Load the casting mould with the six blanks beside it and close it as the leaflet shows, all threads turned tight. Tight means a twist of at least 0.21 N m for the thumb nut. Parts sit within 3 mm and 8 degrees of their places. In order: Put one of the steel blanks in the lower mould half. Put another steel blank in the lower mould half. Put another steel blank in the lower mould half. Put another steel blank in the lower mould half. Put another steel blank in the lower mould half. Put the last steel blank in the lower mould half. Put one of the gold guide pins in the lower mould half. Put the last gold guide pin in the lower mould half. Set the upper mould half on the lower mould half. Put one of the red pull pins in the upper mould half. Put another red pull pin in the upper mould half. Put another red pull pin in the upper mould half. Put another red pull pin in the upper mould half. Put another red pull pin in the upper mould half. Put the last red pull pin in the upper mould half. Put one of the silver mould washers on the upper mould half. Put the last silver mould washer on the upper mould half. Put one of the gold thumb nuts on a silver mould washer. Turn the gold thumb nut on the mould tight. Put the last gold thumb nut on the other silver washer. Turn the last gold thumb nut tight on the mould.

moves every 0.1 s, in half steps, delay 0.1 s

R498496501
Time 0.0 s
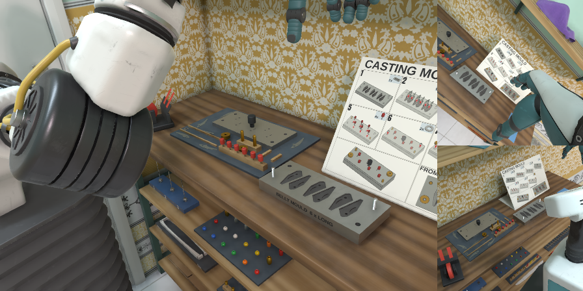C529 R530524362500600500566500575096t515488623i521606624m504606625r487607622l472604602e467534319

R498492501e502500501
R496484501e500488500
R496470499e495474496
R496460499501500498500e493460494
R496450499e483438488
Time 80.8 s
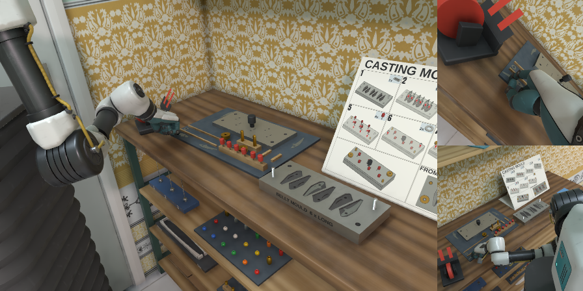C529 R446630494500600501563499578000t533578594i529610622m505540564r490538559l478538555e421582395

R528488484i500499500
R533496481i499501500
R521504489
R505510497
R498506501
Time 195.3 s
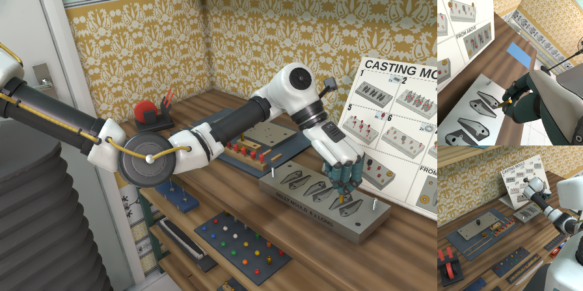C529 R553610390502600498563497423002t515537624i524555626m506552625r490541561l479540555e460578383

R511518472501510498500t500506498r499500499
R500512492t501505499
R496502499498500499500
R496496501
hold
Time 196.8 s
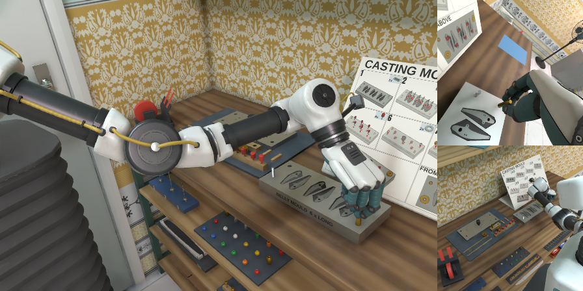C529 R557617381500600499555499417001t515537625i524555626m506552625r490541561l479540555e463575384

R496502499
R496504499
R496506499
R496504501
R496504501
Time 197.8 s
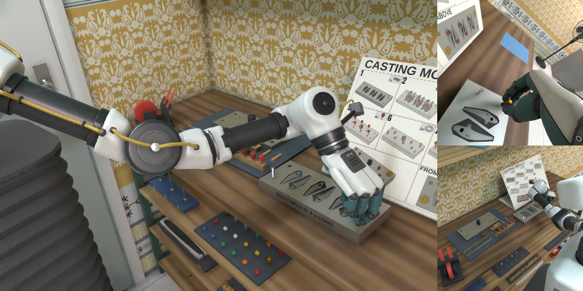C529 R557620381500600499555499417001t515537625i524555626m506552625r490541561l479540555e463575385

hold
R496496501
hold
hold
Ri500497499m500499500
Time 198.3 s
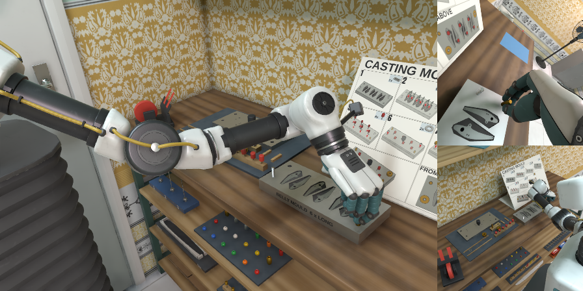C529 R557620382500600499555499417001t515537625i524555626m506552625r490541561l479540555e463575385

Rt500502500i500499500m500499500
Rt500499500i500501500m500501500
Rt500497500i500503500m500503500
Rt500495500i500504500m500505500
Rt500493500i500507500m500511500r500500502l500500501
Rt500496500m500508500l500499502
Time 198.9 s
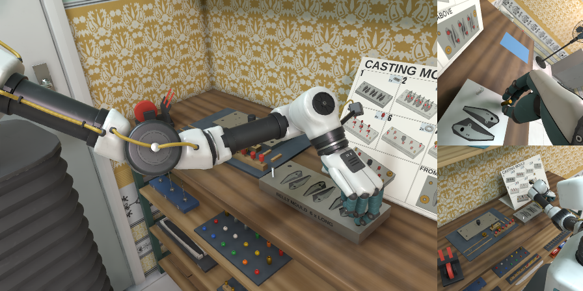C529 R557620382500600499555499417006t514535625i524557626m506554625r490541561l479540555e463575385

Ri500503500r500500502l500499503
Rr500500502
Rr500500502l500500502
Rr500500502
Rl501500501
Rr500499501
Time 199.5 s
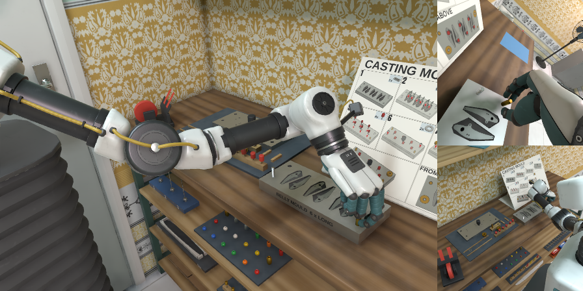C529 R557620382500600499555499417018t515530625i524563626m506563626r490541565l478539559e463575385

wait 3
R494474500
R493452504500498500500
R486434519500488500500
R476426539500476500500
R463436560500466500500
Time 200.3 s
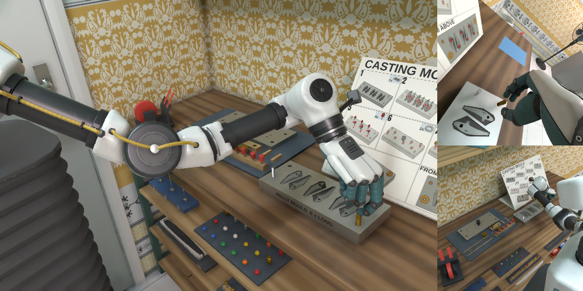C529 R556612384500600499558499419018t515530625i524563626m506563626r490540566l479539559e463575383

R456454576502458501500
R452470588502452501500
R452482590502448501500
R450490589502448501500
R449494591502448501500
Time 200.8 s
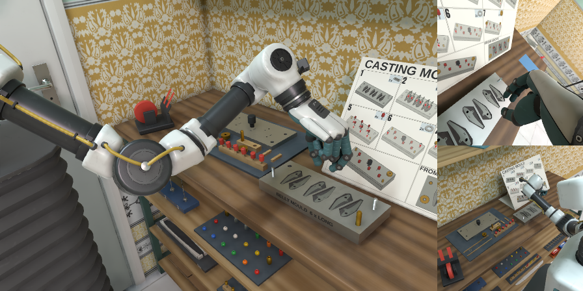C529 R546602402501600499583499444018t514530625i524563626m506563626r490540566l479539559e457582379

R449494591500448500500
R451496592501448498500
R452498590502450499500
R449496591502448501500
R449496591502448501500
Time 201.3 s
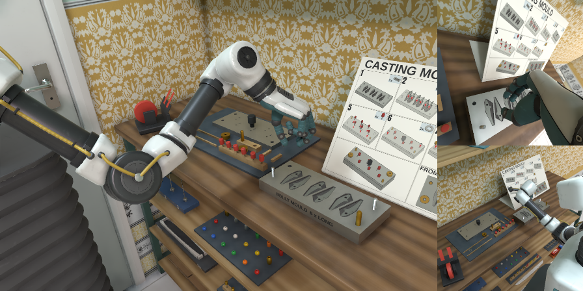C529 R532601429501600501600499494018t515530625i524563626m506563626r490540566l479539559e450590386

R451496592501448498500
R452496590501450498500
R449496591502448499500
R450496589502448499500
R452496588501450498500
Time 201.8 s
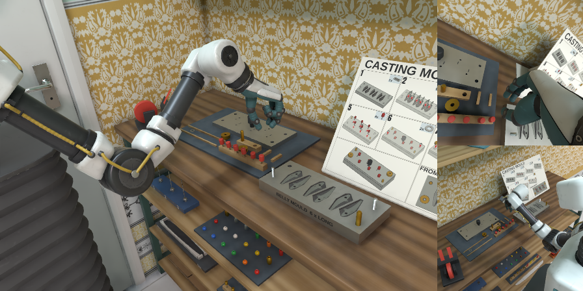C529 R519601454501600502591498542018t514530625i524563626m506563626r490540566l479539559e443594399

R452498590501450498500
R452504588501450498500
R460524569501460498500
R470542549500472500500
R484546526500484500500
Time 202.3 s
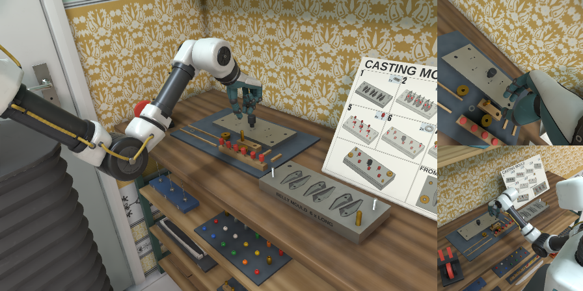C529 R507603477502600503564497577018t514530625i524563626m506563626r490540566l479539559e436593413

R494536506
R496520499
hold
hold
hold
hold
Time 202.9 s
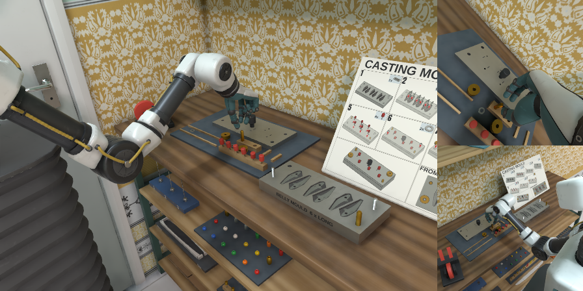C529 R505612480502600503558497581018t515530625i524563626m506563626r490540566l479539559e434595414

hold
R500496500
hold
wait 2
R498516501
R498536501
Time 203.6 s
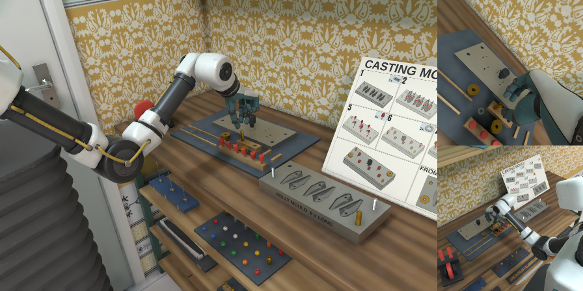C529 R505612480502600503558497581018t515530625i524563626m506563626r490540566l479539559e434595414

R496542501
R496534499
R496520499
hold
hold
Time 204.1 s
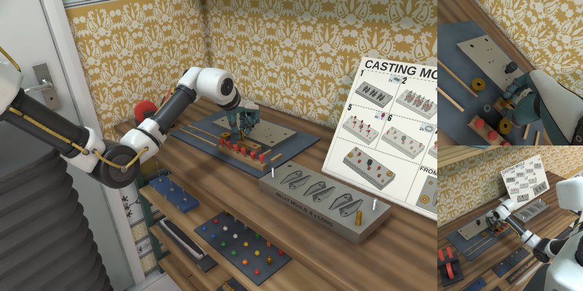C529 R505621480502600503558497581018t514530625i524563626m506563626r490540566l479539559e432597412

hold
Rt500507500i500494500m500495500
hold
Rt500506500i500493500m500494500
Rt500506500i500493500m500494500
Rt500506500i500493500m500494500
Rt500503499i499497499m500499499
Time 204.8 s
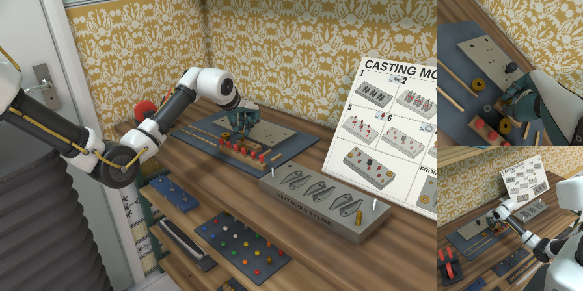C529 R505621480502600503558497581004t515537625i524555626m506557626r490540566l479539559e432597412

R498496499t501507497i498497498m500498498r500500499l500500499
Rm500497498r500500497l500500497
Rt501507498i499496499m500495498
Rt501506499r500500497l500500497
Rr500501498l500501498
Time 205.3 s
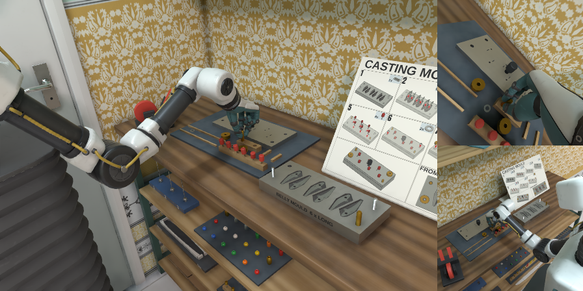C529 R505621480502600503558497581001t515539624i524554626m506556626r490540563l479539557e432597412

hold
Rm500496499r500501499
R498488499
R498470499
R505460491501504498500
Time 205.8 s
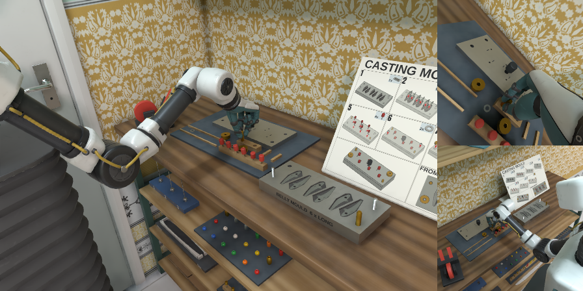C529 R505621480502600503558497581001t515539625i524553626m506556626r490541561l478540555e432597412

R515460471500514500500
R530470449500524500500
R545480428500532500500
R551486415500538500500
R552488411500540500500
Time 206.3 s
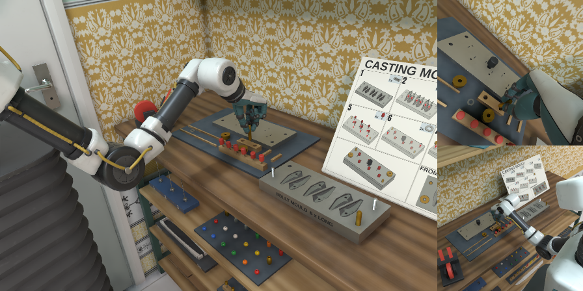C529 R510613473503600503568496573001t515539625i524553626m507555626r490541561l478540555e437596406

R552488413500540500500
R551488415500540500500
R552488418500538500500
R549488423500536500500
R535498440500528500500
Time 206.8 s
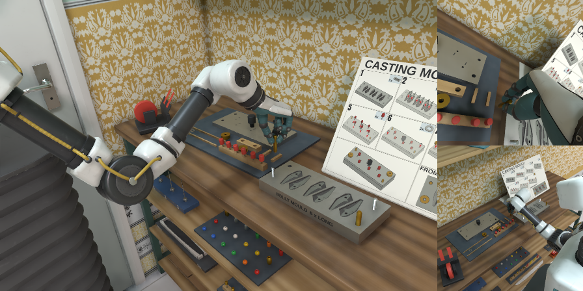C529 R527611447503600502592496540001t515539625i524553626m507555626r490541561l478540555e445594390

R519512466500516500500i500498499
R506516487
R499506498499502498500
hold
hold
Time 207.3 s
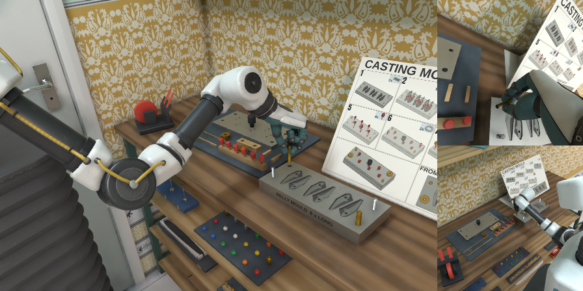C529 R533613438503600502596496527001t515539625i525553626m507556626r490541561l478540555e447593385

R498496499
R498500499
R498504501498500499500
R498506501496500499500
R498506501496500499500i499497499m499495497
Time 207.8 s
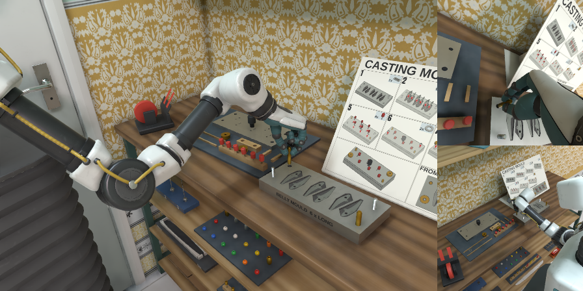C529 R533614438504600501596496526001t515539625i525553626m507556626r490541561l478540555e446593386

R498504501t500507497r500500499
R498502501
R498502499l501500499
R498502499i498495498m500497499r500501499
R498502499
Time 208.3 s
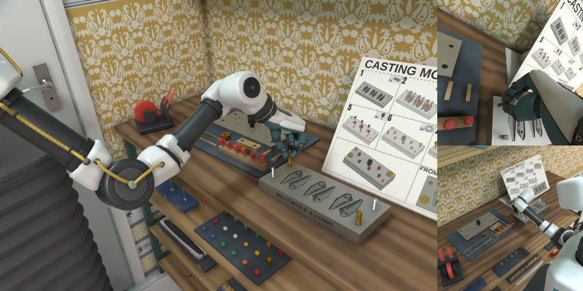C529 R533616438504600499596496527000t515540624i525553626m506554625r490541560l479540554e445594387

R496502499
R496504499
R498506499
R498506499
R498504501
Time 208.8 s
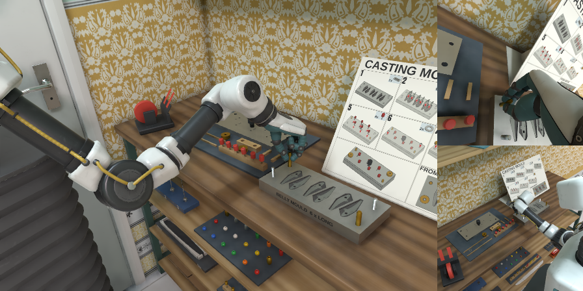C529 R533619438504600499596496527000t514539624i524553626m506554625r490542560l479540554e445594387

R496504501
R496504501
hold
hold
R498496499
hold
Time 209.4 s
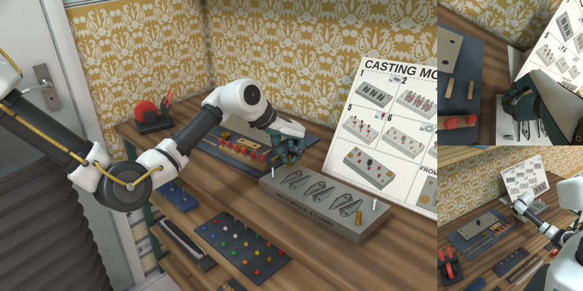C529 R533620438504600499596496527000t514539624i524553626m506554625r490542560l479540554e444594387

Rt501505499i499497499m500498499r500500501l500500501
Rt501500500i500502500m501502500r500499503l500500502
Rt501494500i501507500m501507500r500498504
Rt500492500i499508500m500508500r500498504l500500502
Rt500492500i499509500m500507500
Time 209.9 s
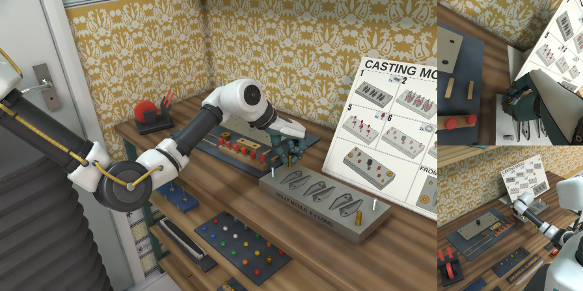C529 R533620438504600499596496527004t515538624i525556626m506557625r490540562l479540556e444594387

Rt500496500i499504500m500503500r500500502l500500502
hold
Rm500499500r500501501
Rl500499501
hold
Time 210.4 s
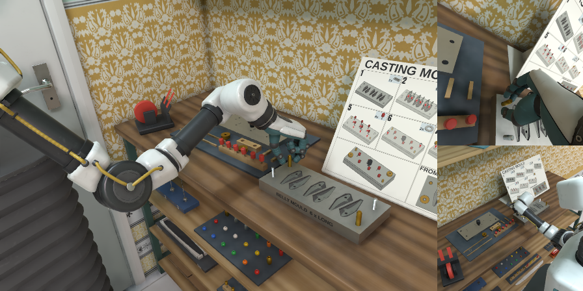C529 R533620438504600499596496527018t515531624i524563626m506563625r490540566l478540558e444594387

hold
R498478499l501499501
R498462499
R498458501
R496464499
R496476499
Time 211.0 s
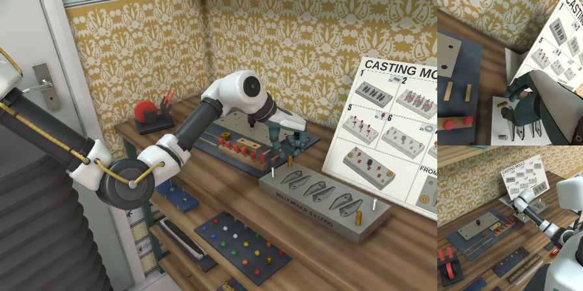C529 R533615438504600499596496527017t515531624i523563626m506563625r490540566l479539560e446593387

hold
hold
R492496519t500494500i500506500m500506500
R487496542t500490500i500510500m500511500
R480496565
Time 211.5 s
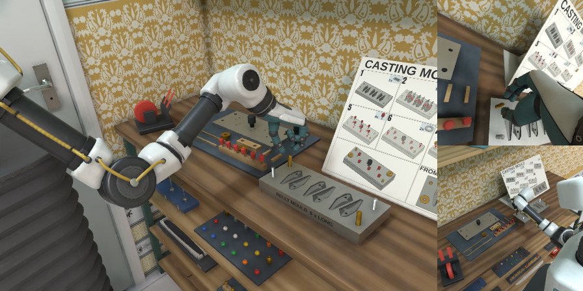C529 R533612438504600499596496527018t515530624i523563626m506563625r490540566l479539560e446593389

R475494580500498500500m500505500
R472494590
R472494592500498500500
R469496593
R471494594502498501500
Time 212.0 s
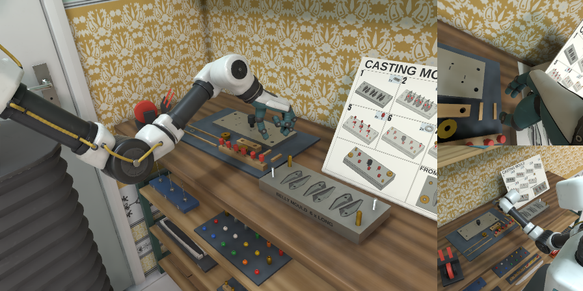C529 R527612461503600499596497528037t515521624i524573626m506573625r490540566l479539560e441592410

R471494594502496501500
R472494592
R471496594
R471494594502498499500
R473494590
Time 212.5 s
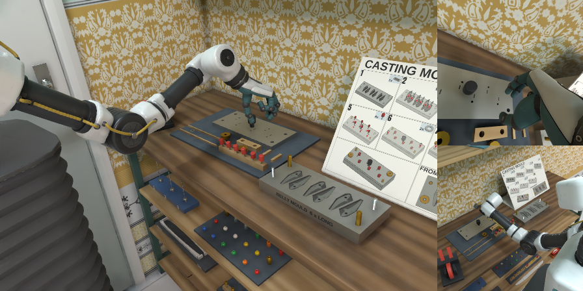C529 R519612487503600500595497530038t515521624i524573626m506573625r490540566l479539560e435584430

R477498577500498500500
R483510549
R491520522
R497516503
hold
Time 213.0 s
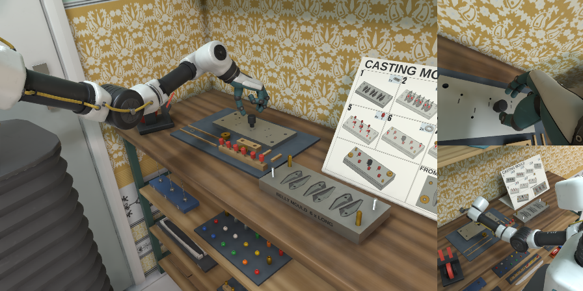C529 R515614504503600500595497531038t515521624i524573626m506573625r490540566l479539560e433575440

hold
hold
R496510499
R496522499502498501500
R497530497
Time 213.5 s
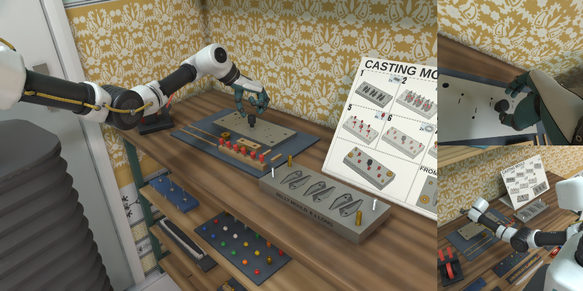C529 R515616504503600501595497531038t515521624i524573626m506573625r490540566l479539560e433575440

R499528498
R496526499
R496518499
R496508499
R498500499
